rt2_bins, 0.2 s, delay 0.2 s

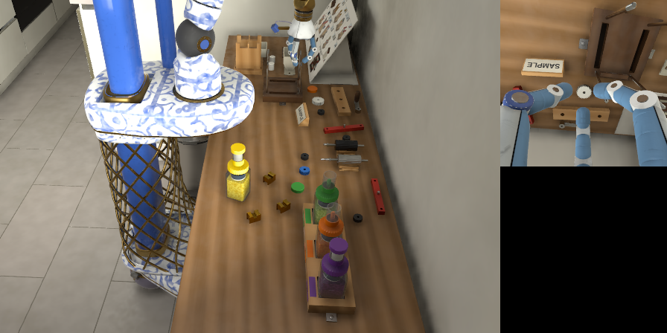R 368 249 183, -3 2 -100, 35 94 1, 29, tips 0 -24 146, 19 11 146, -19 10 146. Base. Camera 303 -1280 943, -5 77 -63, 100 7 1

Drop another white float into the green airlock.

0 116 161 123 129 129 158 194 128 128 128 128 128 128 128 128 128 128 128 128
